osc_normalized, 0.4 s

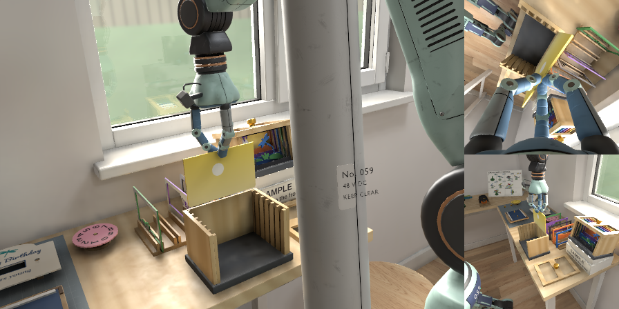R 374 218 228, -4 -2 -100, 95 31 -4, 0, tips 0 -9 146, 6 4 146, -5 4 146. Base. Camera -315 333 461, 92 -19 -33, -22 -97 -6

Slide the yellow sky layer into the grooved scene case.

[-0.011, 0.001, -0.043, 0.008, 0.000, -0.016, 0.92, 0.000, 0.000, 0.000, 0.000, 0.000, 0.000, 0.000, 0.000, 0.000, 0.000, 0.000, 0.000]
